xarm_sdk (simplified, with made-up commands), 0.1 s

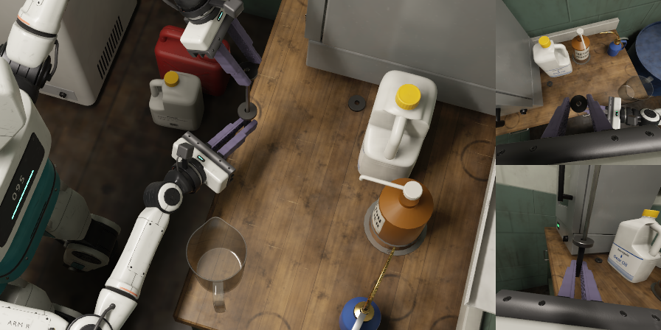R 483 322 129, 39 88 -26, 92 -40 0, 11. L 487 322 370, 46 -5 -88, -10 -99 1, 39. Camera 716 -372 1702, -12 36 -93, 95 30 -1
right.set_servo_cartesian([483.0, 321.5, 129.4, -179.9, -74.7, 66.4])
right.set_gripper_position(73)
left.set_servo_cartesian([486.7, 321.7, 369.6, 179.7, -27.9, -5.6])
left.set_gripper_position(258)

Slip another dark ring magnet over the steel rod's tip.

right.set_servo_cartesian([482.8, 321.6, 129.7, -179.8, -74.8, 66.2])
right.set_gripper_position(4)
left.set_servo_cartesian([486.7, 321.4, 367.8, 179.7, -27.9, -5.7])
left.set_gripper_position(191)
